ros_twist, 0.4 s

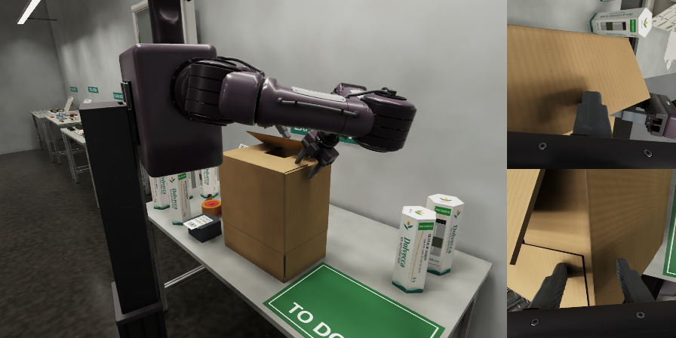R 458 8 411, -14 57 -81, 20 -79 -59, 56. L 492 165 488, 23 -60 -76, 18 -75 64, 0. Base. Camera -127 -744 725, 44 84 -32, 88 -47 -3

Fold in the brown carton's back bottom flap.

right_twist: {linear: {x: 0.001, y: 0.000, z: 0.000}, angular: {x: 0.00, y: 0.00, z: 0.00}}
right_gripper: {position: 0.055}
left_twist: {linear: {x: -0.031, y: -0.005, z: -0.091}, angular: {x: 0.00, y: 0.00, z: 0.00}}
left_gripper: {position: 0.000}
cmd_vel: {linear: {x: 0.000, y: 0.000}, angular: {z: 0.000}}
